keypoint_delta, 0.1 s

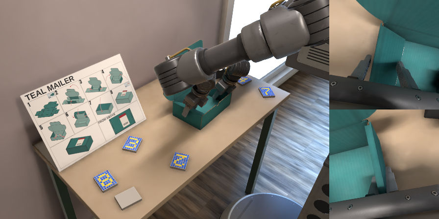R 245 857 1176, -32 91 28, 66 0 75, 9. L 110 818 1022, -22 94 26, 66 -5 75, 58. Camera 875, 0 62 78, 100 0 0

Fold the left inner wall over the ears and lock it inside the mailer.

R502508497503497512491497499 L499504500479500482513496519
